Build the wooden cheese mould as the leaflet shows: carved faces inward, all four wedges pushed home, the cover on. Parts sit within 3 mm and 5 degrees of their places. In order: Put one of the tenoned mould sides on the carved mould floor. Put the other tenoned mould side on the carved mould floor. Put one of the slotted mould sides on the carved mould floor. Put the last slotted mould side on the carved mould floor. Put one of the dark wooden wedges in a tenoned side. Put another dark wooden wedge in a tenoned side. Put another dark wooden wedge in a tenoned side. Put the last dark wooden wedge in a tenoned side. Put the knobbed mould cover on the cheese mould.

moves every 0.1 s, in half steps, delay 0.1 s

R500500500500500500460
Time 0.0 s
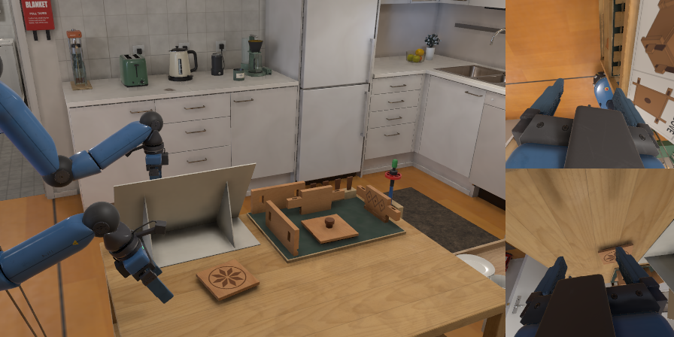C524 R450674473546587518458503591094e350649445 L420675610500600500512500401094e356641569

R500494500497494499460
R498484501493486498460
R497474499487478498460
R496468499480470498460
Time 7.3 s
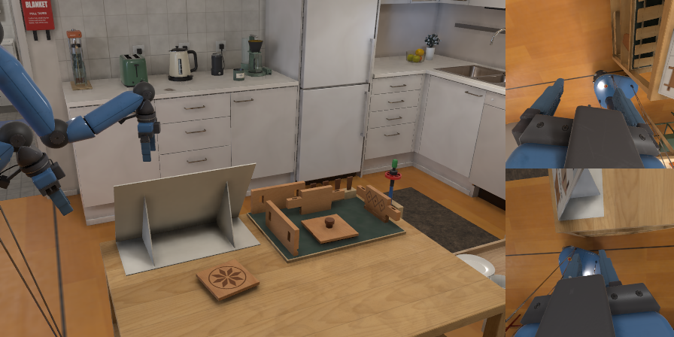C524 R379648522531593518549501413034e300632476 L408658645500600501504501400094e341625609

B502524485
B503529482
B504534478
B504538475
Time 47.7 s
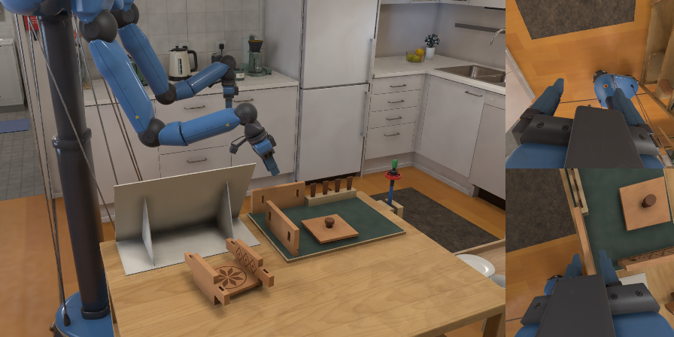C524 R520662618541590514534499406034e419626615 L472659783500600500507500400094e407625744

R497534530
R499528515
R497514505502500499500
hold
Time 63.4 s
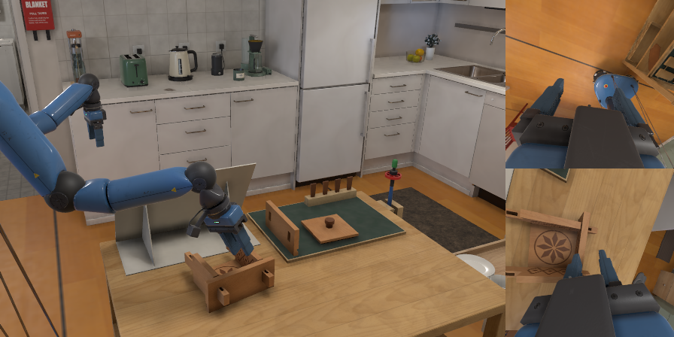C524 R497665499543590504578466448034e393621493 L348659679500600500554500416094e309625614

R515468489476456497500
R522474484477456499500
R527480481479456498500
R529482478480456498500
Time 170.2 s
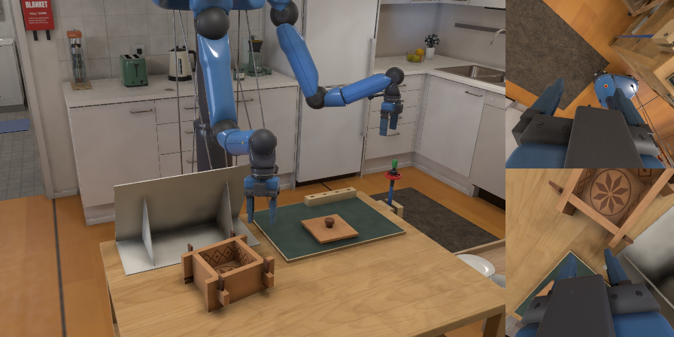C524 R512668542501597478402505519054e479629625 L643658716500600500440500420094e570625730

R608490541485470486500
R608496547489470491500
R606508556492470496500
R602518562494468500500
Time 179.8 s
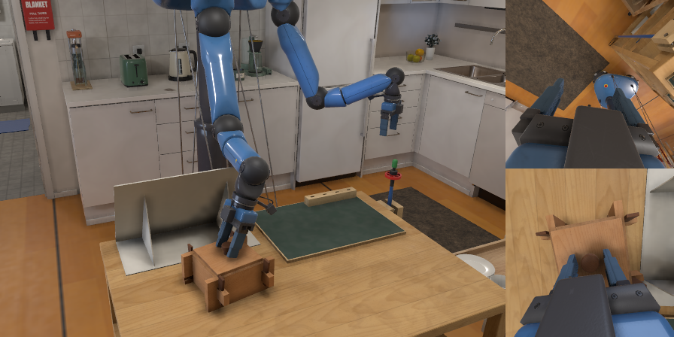C524 R485675514467592478445500583050e482619603 L644658716500600500440500420094e569626730

R500448513495498491500
R498442528493496483500
R493440551494498489500
R488446567499500498500
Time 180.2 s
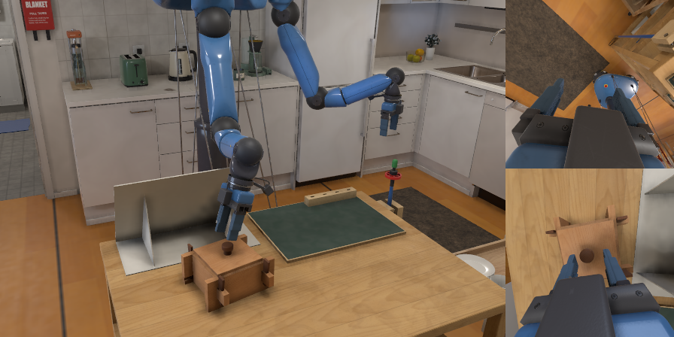C524 R484663518475593474444508582050e480622608 L644658716500600500440500420094e569626730

R489458564505502509500
R494468552509504514500
R500478538506502513500
R500486527
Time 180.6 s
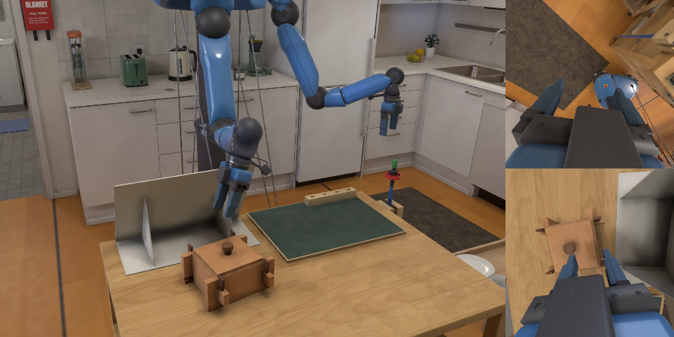C524 R482654531470593477444502583050e478626616 L644658716500600500440500420094e569626730

R500492515
R500496506503502501500
hold
hold
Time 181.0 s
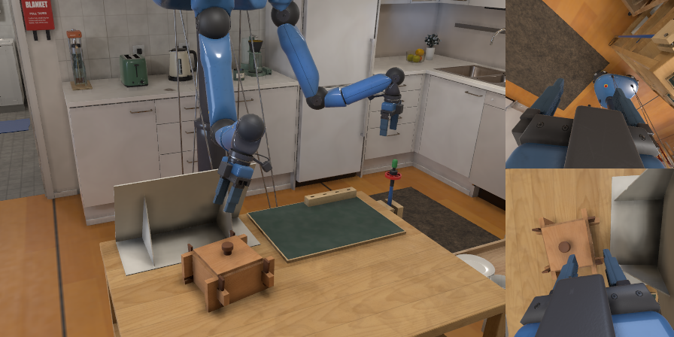C524 R482652533468592478445500583050e479627618 L644658716500600500440500420094e569626730

hold
hold
hold
hold
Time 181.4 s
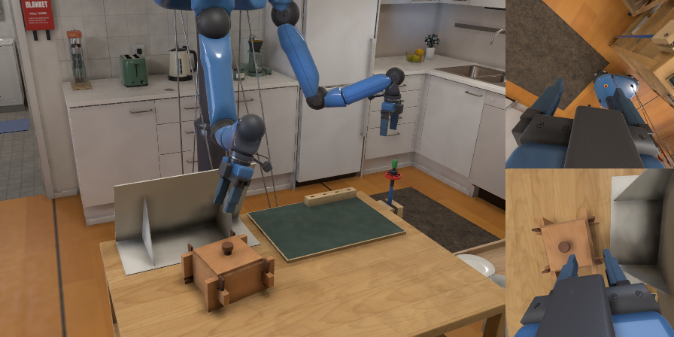C524 R482653533468592479445500583050e479627618 L644658716500600500440500420094e569626730

hold
hold
hold
hold
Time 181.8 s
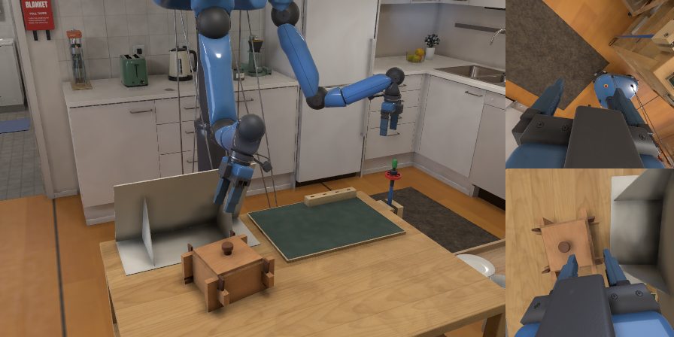C524 R482653534468592479445500583050e479627617 L644658716500600500440500420094e569626730

done
